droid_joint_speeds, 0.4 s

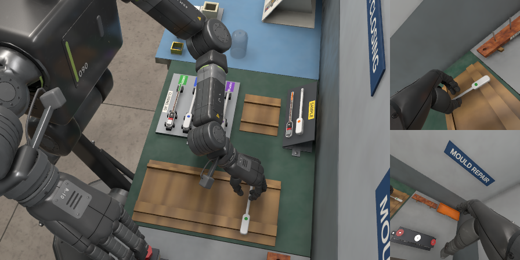R joints 40 111 -9 125 105 -74 31, 312 -384 494, 0 0 -100, 100 0 0, 96, tips 15 -12 123, 21 106 124, 4 106 125, -13 107 122, -28 104 102. L joints 44 15 -81 92 6 -82 86, 447 5 46, 4 0 -100, -99 -15 -4, 14, tips 15 -32 124, 23 -61 126, 7 -61 125, -10 -40 66, -21 -39 59. Torso joints 380. Base. Camera 532 -590 1102, -22 56 -80, 93 36 0

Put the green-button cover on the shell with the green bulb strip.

[0.00, 0.00, 0.01, 0.00, 0.00, 0.00, 0.00, 0.00, 0.000, 0.000, 0.000, 0.000, 0.000, 0.000, 0.000, 0.000, 0.000, 0.000, 0.000, 0.000, 0.000, 0.000, 0.000, 0.02, -0.14, 0.01, -0.23, 0.01, 0.09, -0.04, 0.85, 0.000, 0.000, 0.000, 0.000, 0.000, 0.000, 0.000, 0.000, 0.000, 0.000, 0.000, 0.000, 0.000, 0.000, 0.000, 0.000, 0.000, 0.000, 0.000]
